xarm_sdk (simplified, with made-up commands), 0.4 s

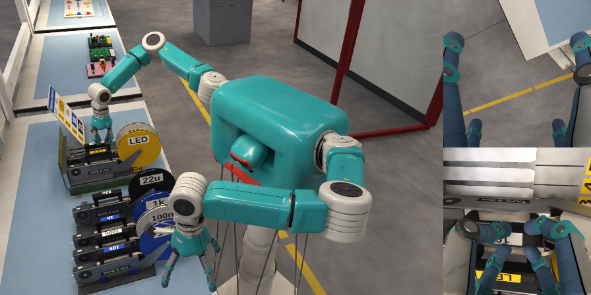R 366 -593 1030, 10 -4 -99, -42 90 -8, 23, tips 0 -17 120, 19 0 123, 0 20 122, -18 0 121. L 500 222 1172, 0 0 -100, 0 -100 0, 126, tips 0 73 123, 73 0 123, 0 -73 123, -73 0 123. Base. Camera 785 644 1848, -54 -62 -57, -77 64 2
right.set_servo_cartesian([365.9, -592.9, 1030.3, -175.5, 4.3, -154.5])
right.set_gripper_position(158)
right.move_thumb(0.0, -17.0, 120.2)
right.move_index(19.1, 0.0, 122.6)
right.move_middle(0.0, 19.9, 122.2)
right.move_ring(-18.3, 0.0, 121.1)
left.set_servo_cartesian([499.6, 222.1, 1171.5, 180.0, 0.0, 0.0])
left.set_gripper_position(850)
left.move_thumb(0.0, 72.7, 123.1)
left.move_index(72.8, 0.0, 123.1)
left.move_middle(0.0, -72.8, 123.1)
left.move_ring(-72.8, 0.0, 123.1)
base.move(0.0, 0.0, 0.0)

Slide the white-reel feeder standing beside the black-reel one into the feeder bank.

right.set_servo_cartesian([366.7, -593.4, 1027.8, -175.7, 4.1, -154.6])
right.set_gripper_position(284)
right.move_thumb(0.0, -27.2, 123.4)
right.move_index(27.3, 0.0, 123.2)
right.move_middle(0.0, 27.1, 123.3)
right.move_ring(-27.0, 0.0, 123.2)
left.set_servo_cartesian([500.6, 221.7, 1171.2, 180.0, 0.1, 0.0])
base.move(-0.1, 0.0, 0.0)
